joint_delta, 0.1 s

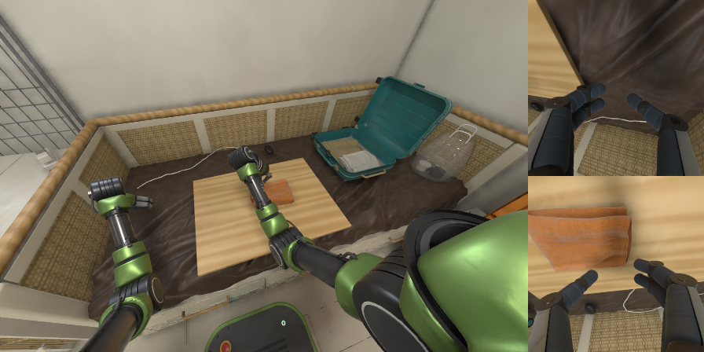R joints -13 31 91 -46 -112 -90, 661 -171 159, 27 -1 -96, 6 100 1, 50, tips 0 -34 145, 12 33 147, -12 33 146. L joints 12 30 90 -17 -90 -110, 692 339 140, 32 -29 -90, 23 95 -22, 30, tips 0 24 145, 12 -23 146, -12 -23 146. Torso joints 308. Base. Head -18 46. Camera 111 -24 793, 66 -21 -72, -31 -95 0

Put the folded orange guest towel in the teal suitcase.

R575480539584522466502t500499500i500501500m500501500 L500500500500500500501t500501500i500500500m500500500 B500500500
